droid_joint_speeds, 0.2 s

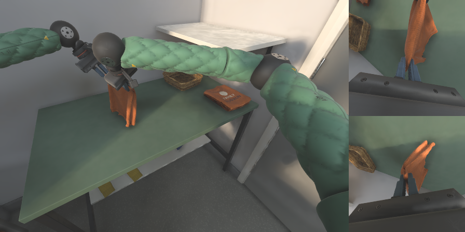R joints 93 8 -81 108 -118 98 36, 684 229 215, 53 8 -84, -74 53 -42, 8. L joints 104 66 -95 105 -68 71 -93, 773 352 215, 17 -46 -87, -74 53 -42, 9. Torso joints 519. Base. Head 3 39. Camera 149 10 508, 77 4 -64, 5 -100 0

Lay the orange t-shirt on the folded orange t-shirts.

[0.12, 0.14, -0.12, 0.14, -0.16, -0.13, -0.51, 0.96, -0.02, 0.19, 0.04, 0.31, -0.26, -0.49, 0.53, 0.95, 0.000, 0.000, 0.000, 0.00, 0.00, 0.00]
